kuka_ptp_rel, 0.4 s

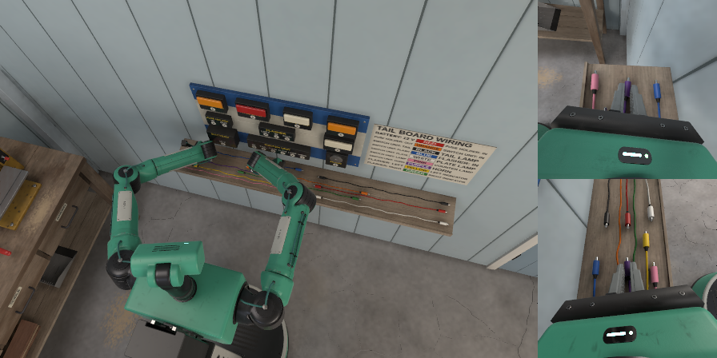R joints 91 2 -127 61 -100 93 -37, 703 -156 20, 9 -70 -70, -99 -13 0, 11. L joints 78 32 -100 72 -132 99 -53, 709 369 16, 11 71 -70, 99 -15 0, 11. Torso joints 565. Base. Camera -94 -419 1713, 41 19 -89, 28 -96 -8

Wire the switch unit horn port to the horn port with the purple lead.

R: PTP_REL {A1 7.94, A2 3.86, A3 1.62, A4 16.46, A5 -0.06, A6 2.38, A7 3.22}
R: GRIP(0.1)
L: PTP_REL {A1 4.68, A2 6.51, A3 0.46, A4 16.97, A5 0.49, A6 5.03, A7 0.59}
L: GRIP(0.4)
